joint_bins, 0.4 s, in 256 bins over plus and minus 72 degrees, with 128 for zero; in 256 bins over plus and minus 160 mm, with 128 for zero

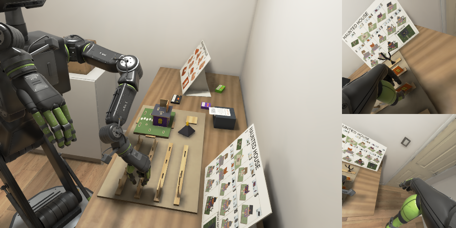R joints 102 46 -65 95 -107 97 -135, 534 -229 428, 0 0 -100, 100 0 0, 96, tips 15 -12 123, 21 106 124, 4 106 125, -13 107 122, -28 104 102. L joints 89 6 -119 76 57 -69 110, 577 34 64, -1 0 -100, -91 -42 1, 8, tips 15 -31 124, 15 -63 125, 7 -44 74, -10 -40 66, -22 -39 60. Torso joints 453. Base. Camera 1039 -524 806, -45 73 -52, 83 56 7

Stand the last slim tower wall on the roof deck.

128 128 128 128 128 128 128 255 128 128 128 128 128 128 128 128 128 128 128 128 128 128 128 128 128 128 128 128 128 128 0 128 125 128 128 132 128 128 128 128 128 128 128 128 128 128 128 128 128 128
